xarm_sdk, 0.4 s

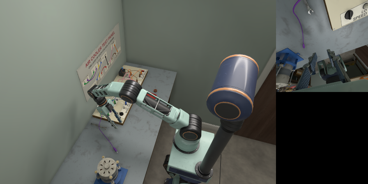R 492 -63 150, -49 8 -87, -17 -98 0, 44. Base. Camera 94 608 1245, 23 -65 -72, -95 -32 -2
arm.set_servo_cartesian([492.4, -63.3, 150.4, 179.8, 29.7, -10.1])
arm.set_gripper_position(271)
base.move(0.0, 0.0, 0.0)

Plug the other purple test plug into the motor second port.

arm.set_servo_cartesian([480.7, 20.6, 112.4, 180.4, 41.8, -22.4])
